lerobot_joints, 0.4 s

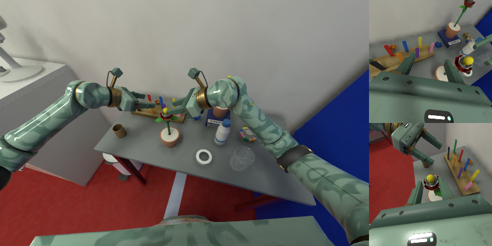R joints 48 23 -42 114 -142 79 -29, 480 20 265, 32 78 -54, 92 -38 0, 39. L joints 54 47 -48 107 -124 58 -22, 556 134 241, 51 -65 -56, -79 -62 0, 73. Torso joints 373. Base. Camera 131 -4 584, 65 -4 -76, -6 -100 0
{"right_j1.pos": 48.0, "right_j2.pos": 23.3, "right_j3.pos": -41.7, "right_j4.pos": 114.1, "right_j5.pos": -141.9, "right_j6.pos": 79.0, "right_j7.pos": -29.1, "right_grip.pos": 35, "left_j1.pos": 53.5, "left_j2.pos": 47.0, "left_j3.pos": -48.0, "left_j4.pos": 107.2, "left_j5.pos": -123.8, "left_j6.pos": 58.1, "left_j7.pos": -22.2, "left_grip.pos": 66, "t1.pos": 373.4, "forward.pos": 0.0, "left.pos": 0.0, "turn_left.pos": 0.0}

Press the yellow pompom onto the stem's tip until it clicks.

{"right_j1.pos": 49.5, "right_j2.pos": 32.2, "right_j3.pos": -35.2, "right_j4.pos": 122.8, "right_j5.pos": -134.5, "right_j6.pos": 84.3, "right_j7.pos": -28.1, "right_grip.pos": 35, "left_j1.pos": 53.5, "left_j2.pos": 47.0, "left_j3.pos": -48.0, "left_j4.pos": 107.2, "left_j5.pos": -123.8, "left_j6.pos": 58.0, "left_j7.pos": -22.3, "left_grip.pos": 66, "t1.pos": 373.4, "forward.pos": 0.0, "left.pos": -0.1, "turn_left.pos": 0.0}
